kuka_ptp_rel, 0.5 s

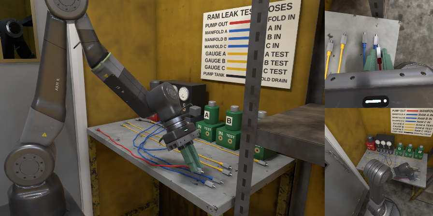R joints 17 23 113 -50 36 97, 434 -266 53, 14 -52 -85, -97 -26 0, 15. Torso joints 325. Base. Camera -31 -711 376, 59 77 -23, 79 -61 0

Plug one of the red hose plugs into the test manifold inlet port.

PTP_REL {A1 -1.73, A2 -4.18, A3 -2.79, A4 10.30, A5 -4.88, A6 -26.99}
GRIP(0.0)
